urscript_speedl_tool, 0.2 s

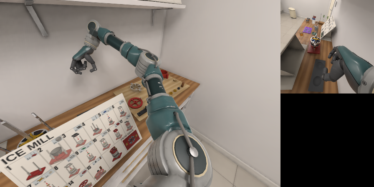R -286 244 448, 11 95 -29, -91 -2 -42, 23, tips 17 21 107, 17 73 108, 6 44 74, -10 40 66, -22 39 59. Base. Head -60 40. Camera 566, 0 65 76, 100 0 0

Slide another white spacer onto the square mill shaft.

speedl(in_tool([-0.001, -0.002, 0.000, 0.00, 0.00, 0.00]), a=5)
rq_move(194)
set_thumb([0.000, 0.000, 0.000])
set_index([0.000, 0.000, 0.000])
set_middle([0.000, 0.000, 0.000])
set_ring([0.000, 0.000, 0.000])
set_little([0.000, 0.000, 0.000])
set_base([0.011, 0.017, -0.16])
set_head([0.00, 0.00])
